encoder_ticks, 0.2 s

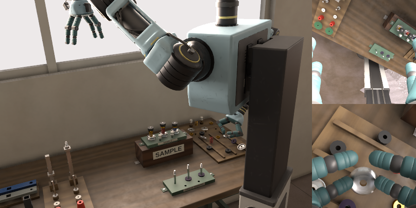R joints 27 86 -105 93 4 34 90, 196 -354 76, 19 65 -73, 98 -6 20, 10, tips 19 -13 106, 19 13 106, -19 20 109, -19 -21 109. L joints 131 5 -128 43 -40 101 -62, 559 115 606, 0 0 -100, 0 -100 0, 112, tips 19 66 131, 19 -66 131, -19 -66 131, -19 66 131. Torso joints 832. Base. Camera -323 847 777, 57 -73 -37, -80 -59 -5
2358,3025,858,3110,2094,2429,3077,10,19,-13,106,19,13,106,-19,20,109,-19,-21,109,3538,2108,589,2535,1593,3199,1344,112,19,66,131,19,-66,131,-19,-66,131,-19,66,131,832,0,0,2048

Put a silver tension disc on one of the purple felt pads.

2464,3025,749,3130,2102,2410,3072,10,19,-13,106,19,12,105,-19,12,105,-19,-13,105,3538,2108,589,2534,1593,3200,1344,112,19,66,131,19,-66,131,-19,-66,131,-19,66,131,832,0,0,2048
